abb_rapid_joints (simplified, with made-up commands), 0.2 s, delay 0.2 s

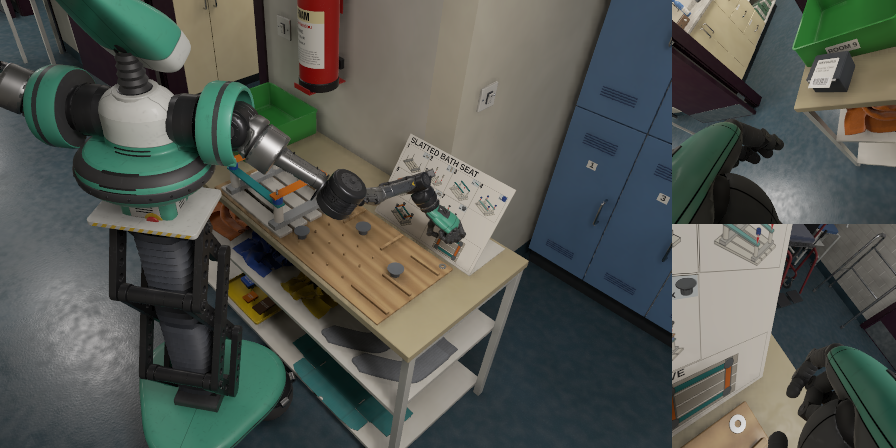R joints -15 58 10 63 26 -64 88, 246 -753 119, 0 0 -100, -20 -98 0, 20, tips 17 22 107, 17 71 108, 7 44 74, -10 40 66, -21 39 59. L joints 23 123 -50 138 57 -24 58, 328 378 331, 0 0 -100, -100 -1 0, 96, tips 15 12 123, 21 -106 124, 4 -106 125, -13 -107 122, -28 -104 102. Torso joints 419. Base. Camera -1022 -634 1220, 75 13 -65, 18 -98 2
T_ROB_R: MoveAbsJ [-14.8,58.5,10.0,63.0,25.6,-63.9,87.7], v10, fine, tool0;
T_ROB_R: g_MoveTo 19.9;
T_ROB_R: Set_thumb [16.7,22.5,106.7];
T_ROB_R: Set_index [17.0,71.1,107.5];
T_ROB_R: Set_middle [6.6,43.6,73.8];
T_ROB_R: Set_ring [-10.3,40.1,65.6];
T_ROB_R: Set_little [-21.2,39.3,59.3];
T_ROB_L: MoveAbsJ [23.1,123.4,-50.2,137.9,56.6,-23.6,58.1], v10, fine, tool0;
T_ROB_L: g_MoveTo 96.0;
T_ROB_L: Set_thumb [15.1,12.0,123.1];
T_ROB_L: Set_index [21.1,-105.7,124.2];
T_ROB_L: Set_middle [4.0,-106.2,125.3];
T_ROB_L: Set_ring [-12.5,-106.9,121.5];
T_ROB_L: Set_little [-28.1,-104.4,102.2];
Set_torso [419.4];
Set_base [0.0,0.0,0.0];

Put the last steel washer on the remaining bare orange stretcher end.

T_ROB_R: MoveAbsJ [-13.5,58.0,9.0,60.7,24.8,-62.3,87.4], v50, fine, tool0;
T_ROB_R: g_MoveTo 19.8;
T_ROB_R: Set_thumb [16.8,22.5,106.2];
T_ROB_R: Set_index [16.9,70.9,107.5];
T_ROB_R: Set_middle [6.7,43.6,73.4];
T_ROB_R: Set_ring [-9.9,40.3,65.4];
T_ROB_R: Set_little [-21.5,39.1,59.0];
T_ROB_L: MoveAbsJ [23.1,123.3,-50.2,137.9,56.5,-23.7,58.2], v10, fine, tool0;
Set_base [-0.1,0.0,0.0];
